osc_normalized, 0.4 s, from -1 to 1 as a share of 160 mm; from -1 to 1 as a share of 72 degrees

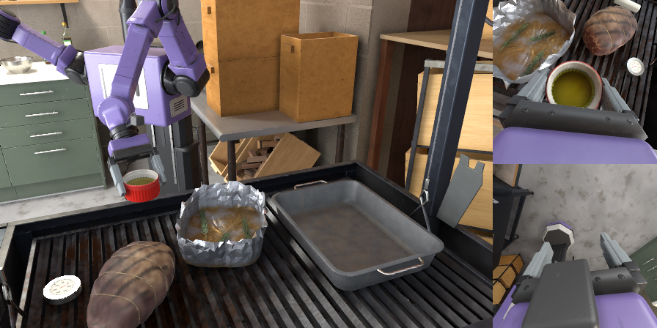R 529 -363 339, 0 0 -100, 0 -100 0, 94. L 531 379 131, 37 57 -73, 84 -54 0, 91. Camera 1213 980 578, -82 -39 -41, -42 91 -2

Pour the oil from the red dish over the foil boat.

[0.000, 0.000, 0.000, 0.000, 0.000, 0.000, -1.00, -0.351, 0.418, -0.001, 0.002, 0.004, 0.065, -0.71]
